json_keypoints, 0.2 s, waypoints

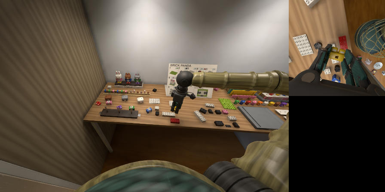R 495 -358 877, 0 -2 -100, -63 78 -1, 39. Base. Head -16 41. Camera 131 -24 1377, 72 -21 -66, -28 -96 0
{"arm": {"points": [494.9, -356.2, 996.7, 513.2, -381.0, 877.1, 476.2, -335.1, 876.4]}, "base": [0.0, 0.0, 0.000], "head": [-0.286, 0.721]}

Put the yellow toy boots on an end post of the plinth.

{"arm": {"points": [516.6, -309.0, 998.4, 529.0, -329.9, 878.5, 503.9, -289.6, 878.3]}, "base": [0.1, 0.0, 0.000], "head": [-0.283, 0.721]}
